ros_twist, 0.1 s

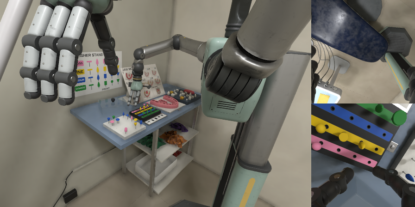R 518 -289 92, -2 10 -99, -7 99 10, 26, tips 0 -22 145, 23 102 129, 0 21 147, -23 101 131. L 321 460 457, 0 0 -100, 0 -100 0, 126, tips 0 76 145, 23 -74 147, 0 -74 147, -23 -74 147. Base. Camera 164 676 520, 21 -90 -39, -97 -25 7

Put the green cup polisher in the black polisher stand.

right_twist: {linear: {x: 0.096, y: 0.214, z: -0.011}, angular: {x: 0.00, y: 0.00, z: 0.00}}
right_gripper: {position: 0.026}
right_thumb: {thumb_x: 0.000, thumb_y: 0.000, thumb_z: 0.000}
right_index: {index_x: 0.000, index_y: 0.000, index_z: 0.000}
right_middle: {middle_x: 0.000, middle_y: 0.000, middle_z: 0.000}
right_ring: {ring_x: 0.000, ring_y: 0.014, ring_z: -0.017}
left_twist: {linear: {x: -0.006, y: 0.001, z: 0.001}, angular: {x: 0.00, y: 0.00, z: 0.00}}
left_gripper: {position: 0.126}
left_thumb: {thumb_x: 0.000, thumb_y: 0.000, thumb_z: 0.000}
left_index: {index_x: 0.000, index_y: 0.000, index_z: 0.000}
left_middle: {middle_x: 0.000, middle_y: 0.000, middle_z: 0.000}
left_ring: {ring_x: 0.000, ring_y: 0.000, ring_z: 0.000}
cmd_vel: {linear: {x: 0.000, y: 0.000}, angular: {z: 0.00}}
